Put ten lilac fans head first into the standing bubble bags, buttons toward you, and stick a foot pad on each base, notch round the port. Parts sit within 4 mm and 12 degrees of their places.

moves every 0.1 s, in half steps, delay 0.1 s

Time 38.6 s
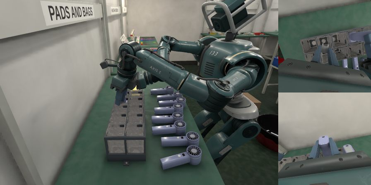C526 R473584438403524502502500600029e540548507 L478585398475596510541501591022e556560363

R500560500e498536490 L493502569500480500500
R500542500e497534495 L492502588500474500500
R502528500e496532501 L491502596500472500500
R500520500e497528503 L492502598500472500500
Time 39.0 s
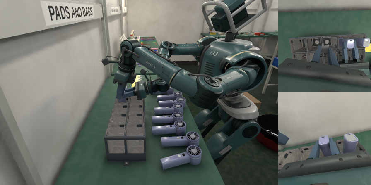C526 R473596438403525502502499600029e539556506 L477586413474596506527501596022e551559369

R500512500 L491502594500472500500
R500504502 L492500588500472500500
L494500571500478500500
L497502548500486500500
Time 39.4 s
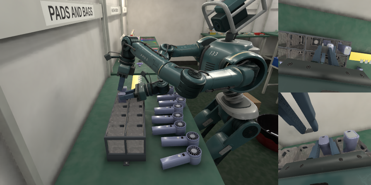C526 R473598438403525502501500600029e539560506 L475586433473596500506501600022e542558382

L500502525
hold
hold
hold
hold
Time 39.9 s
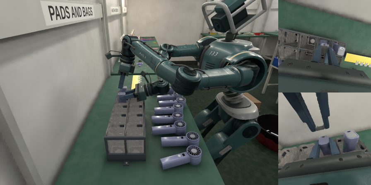C526 R473598438403525502501500600029e539560506 L475586438473596500502501600022e540557387

L502516500500498500500
L506530499e502510491
L506534499e504510489
L506528501
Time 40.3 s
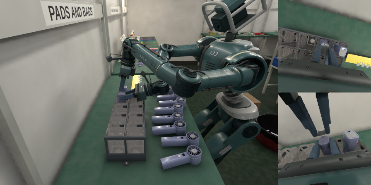C526 R473598438403525502501499600029e539560506 L475590437473596499501501600022e540559386

L504524501
L500516500500500500510
L500508498500500500505
hold
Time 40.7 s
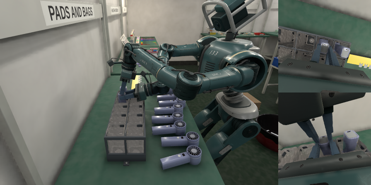C526 R473598438403525502501499600029e539559506 L476594437473596499501501600029e540561384

hold
L500500500
L500496500
L500492500
L498492500
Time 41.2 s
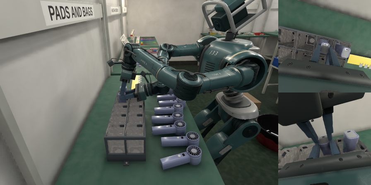C526 R473598438403525502501499600029e539559506 L476594437473596499502501600027e541561384

hold
hold
hold
L494500501500500500486
L488500503
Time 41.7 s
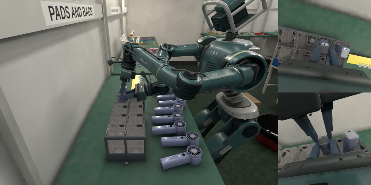C526 R473598438403525502501499600029e539559506 L476593437473596499502501600027e540561384

L490506502
L494510501
L498514500
L498514500
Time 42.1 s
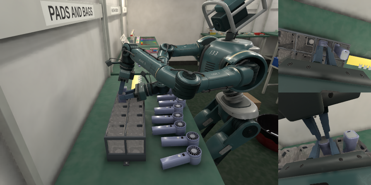C526 R473598438403525502501500600029e539559506 L474594438473596499502501600013e540561386

hold
hold
L498494500
L498474500
L500456500
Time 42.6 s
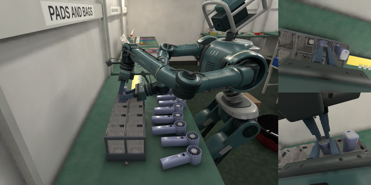C526 R473598438403525502501500600029e539559506 L474594438473596499502501600013e540561386

R500500500500500500510 L502456500
L500474500
hold
hold
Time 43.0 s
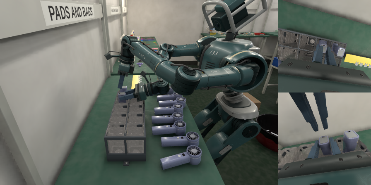C526 R473598438403525502501499600039e539559506 L474586438473596499501501600013e539557387

hold
R500500500500500500492
L500500500
hold
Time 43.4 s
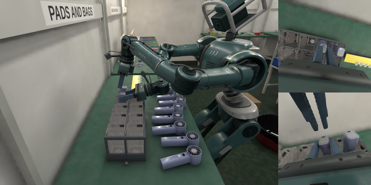C526 R473599438403525502501499600031e539559506 L474586438473596499501501600013e539557387

hold
R500500500500500500511
hold
hold
hold
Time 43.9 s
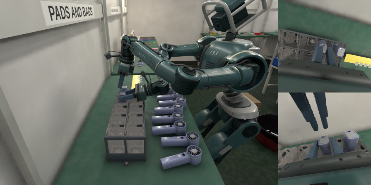C526 R473599438403525502501499600042e539559506 L474586438473596499501501600013e539557387

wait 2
R520494499
R543486500
R560482501
R570484502
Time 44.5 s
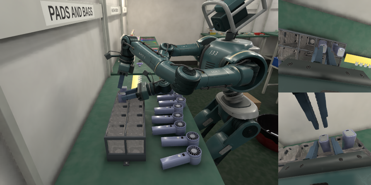C526 R477597437403525501501499600042e539558507 L474586438473596499501501600013e539557387

R587490505e502486500
R601494510500500500486e503486495 L502500502500500500539e503494497
R602496515e503492495 L514498507e505494493
R595498527500502498500e499494504 L530498514500500498500
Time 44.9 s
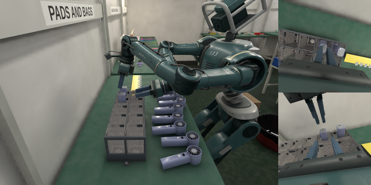C526 R495595438403525501501500600038e539555507 L474586438473596499501501600017e539557387

R565502559500502490500e490492535 L551500525501500496500
R527504590500502484500e479490579 L567500532501500494500
R506506607499502480500e479490603 L576502538499500494500
R503506610499500480500e485488614 L579502539499500494500e503492497
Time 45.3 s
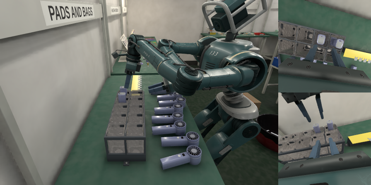C526 R510595453406533501501500600028e535553521 L486586444475597500502501600052e540557385

R502506608501500479500e494488618 L578500537501500494500e503480497
R500508609501502479500e505490622 L577500540500500492500e502472498
R496510610501502479500e515492626 L576504546500500492500e500470508
R494512608501500477500e527496627 L571510551500500492500e494484520
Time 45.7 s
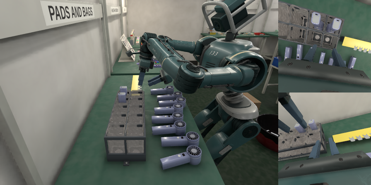C526 R511596476412547501501500600028e536551547 L503586452480598499502501600052e541552385

R490516609499500478500e541498632 L559518560500500490500e484500539
R487520606499502478500e552502628 L545526570501500487500e477506552
R483524604500502475500e562504617 L527534574501500487500
R483524603500500475500e573504611 L515538575501500487500
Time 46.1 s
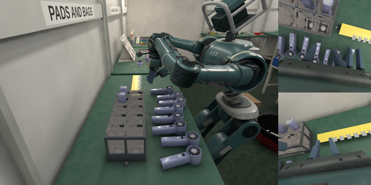C526 R509599496419559501501500600028e544551568 L514590463486599499501501600052e538552392

R483524604500500475500 L511540575499500488500
R483524604500500475500 L510540578500500490500
R483522604501502477500 L509540576502500489500
R483522604501502477500 L509542576502500489500
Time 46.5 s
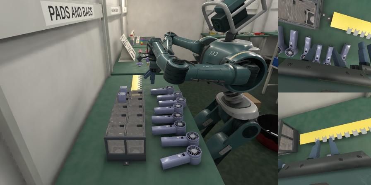C526 R505605519431573501501500600028e560553590 L517598480494600499501501600052e534555407

R483522603499500478500e570508547 L509540576500500490500
R483522604499500476500 L510540578500500490500
R485522604500500475500 L509540576502498489500
R483522604501500477500 L509540574501498487500
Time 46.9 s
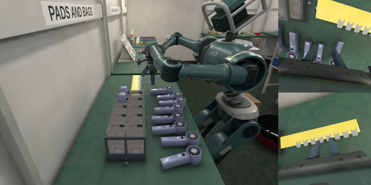C526 R502609541445584501502500600028e576555601 L519607496503600499501501600052e533560423

R485522602501500477500 L508538572502500489500
R486520598501500477500 L507534568500500492500
R489516576502500481500 L506526552501500494500
R491512551501500487500e500498500 L506518534501500496500
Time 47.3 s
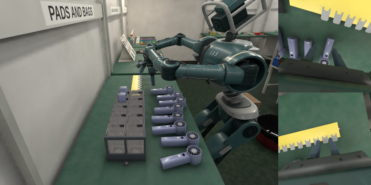C526 R499614563460592501502500600028e583558605 L521615512511599499501501600052e536566440

R496506526e500496500 L502508516
R498500509e498496498
L500500500500500500500
hold
